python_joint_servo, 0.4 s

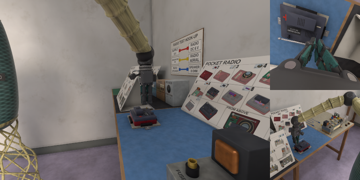R joints 113 -4 55 81 -57 -61 55, 737 229 83, -1 0 -100, -24 97 0, 9. Torso joints 604. Camera 755 -439 239, -11 98 -15, 99 10 -5
arm.servo_j([1.968, -0.063, 0.953, 1.418, -1.001, -1.064, 0.953])
arm.gripper.move(0.009)
torso.move(0.604)

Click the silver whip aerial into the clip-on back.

arm.servo_j([1.963, -0.064, 0.949, 1.417, -1.002, -1.057, 0.951])
arm.gripper.move(0.000)
